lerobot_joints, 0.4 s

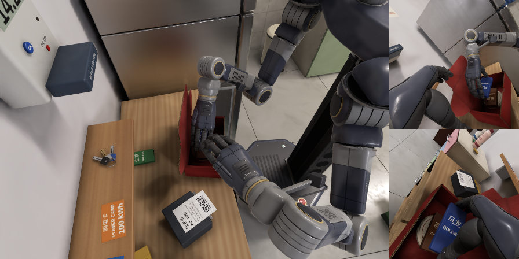R joints -37 38 10 94 20 -101 -47, 442 96 111, 14 0 -99, 14 99 2, 96, tips 15 -14 122, 21 109 123, 4 107 125, -12 107 122, -28 102 104. L joints 75 53 -37 100 111 -98 -42, 401 284 268, 23 -45 -86, -39 77 -50, 96, tips 16 16 121, 21 -109 122, 4 -110 123, -13 -110 120, -28 -108 100. Torso joints 493. Base. Camera 460 536 768, 3 -58 -81, -100 5 -7
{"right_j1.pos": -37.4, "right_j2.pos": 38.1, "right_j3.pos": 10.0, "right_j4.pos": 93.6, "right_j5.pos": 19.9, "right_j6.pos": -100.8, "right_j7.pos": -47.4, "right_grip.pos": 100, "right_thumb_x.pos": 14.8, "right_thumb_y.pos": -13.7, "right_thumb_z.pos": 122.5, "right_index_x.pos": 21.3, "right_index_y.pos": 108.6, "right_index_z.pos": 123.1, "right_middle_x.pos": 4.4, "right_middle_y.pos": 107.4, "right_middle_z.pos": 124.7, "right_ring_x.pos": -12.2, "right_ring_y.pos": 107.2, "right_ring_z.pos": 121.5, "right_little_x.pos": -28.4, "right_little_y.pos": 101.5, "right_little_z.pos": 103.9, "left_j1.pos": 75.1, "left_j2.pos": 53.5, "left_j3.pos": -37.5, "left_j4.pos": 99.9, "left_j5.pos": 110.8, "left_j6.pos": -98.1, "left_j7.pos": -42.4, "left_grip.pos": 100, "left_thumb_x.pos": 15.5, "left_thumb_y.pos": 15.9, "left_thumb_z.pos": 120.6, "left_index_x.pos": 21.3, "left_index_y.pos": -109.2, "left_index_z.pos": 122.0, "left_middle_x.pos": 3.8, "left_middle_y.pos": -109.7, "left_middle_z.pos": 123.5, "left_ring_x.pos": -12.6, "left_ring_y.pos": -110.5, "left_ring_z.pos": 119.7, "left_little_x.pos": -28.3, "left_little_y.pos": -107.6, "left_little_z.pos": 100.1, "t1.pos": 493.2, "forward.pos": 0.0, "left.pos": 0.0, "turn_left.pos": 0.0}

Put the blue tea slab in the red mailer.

{"right_j1.pos": -37.2, "right_j2.pos": 32.4, "right_j3.pos": 10.0, "right_j4.pos": 91.5, "right_j5.pos": 20.6, "right_j6.pos": -93.7, "right_j7.pos": -50.1, "right_grip.pos": 95, "right_thumb_x.pos": 14.2, "right_thumb_y.pos": 18.1, "right_thumb_z.pos": 127.6, "right_index_x.pos": 21.0, "right_index_y.pos": 91.7, "right_index_z.pos": 127.7, "right_middle_x.pos": 3.9, "right_middle_y.pos": 98.3, "right_middle_z.pos": 125.7, "right_ring_x.pos": -11.7, "right_ring_y.pos": 101.0, "right_ring_z.pos": 123.2, "right_little_x.pos": -28.3, "right_little_y.pos": 101.6, "right_little_z.pos": 104.0, "left_j1.pos": 75.1, "left_j2.pos": 53.5, "left_j3.pos": -37.5, "left_j4.pos": 99.8, "left_j5.pos": 110.8, "left_j6.pos": -98.1, "left_j7.pos": -42.4, "left_grip.pos": 100, "left_thumb_x.pos": 15.6, "left_thumb_y.pos": 16.1, "left_thumb_z.pos": 120.6, "left_index_x.pos": 20.7, "left_index_y.pos": -109.5, "left_index_z.pos": 122.0, "left_middle_x.pos": 3.8, "left_middle_y.pos": -109.8, "left_middle_z.pos": 123.4, "left_ring_x.pos": -12.6, "left_ring_y.pos": -110.5, "left_ring_z.pos": 119.6, "left_little_x.pos": -28.3, "left_little_y.pos": -107.7, "left_little_z.pos": 100.3, "t1.pos": 493.2, "forward.pos": 0.0, "left.pos": 0.0, "turn_left.pos": 0.0}
